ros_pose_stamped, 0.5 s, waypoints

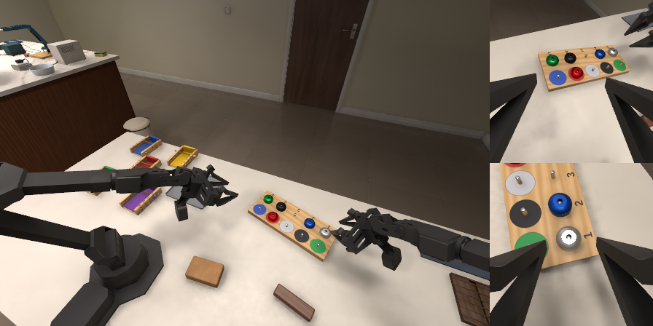R 367 -110 87, 35 50 -79, 87 -48 9, 48. L 308 228 194, 56 -61 -56, -64 -75 18, 66. Camera -81 30 677, 71 27 -66, 36 -93 0
right_pose: {position: {x: 0.3673, y: -0.1104, z: 0.0868}, orientation: {x: -0.808, y: -0.493, z: -0.296, w: 0.127}}
right_gripper: {position: 0.0480}
left_pose: {position: {x: 0.3081, y: 0.2283, z: 0.1935}, orientation: {x: 0.841, y: -0.266, z: 0.408, w: 0.235}}
left_gripper: {position: 0.0660}

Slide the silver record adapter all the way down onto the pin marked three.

right_pose: {position: {x: 0.3798, y: -0.0902, z: 0.0419}, orientation: {x: -0.841, y: -0.444, z: -0.273, w: 0.144}}
left_pose: {position: {x: 0.3082, y: 0.2285, z: 0.1934}, orientation: {x: 0.841, y: -0.267, z: 0.408, w: 0.234}}
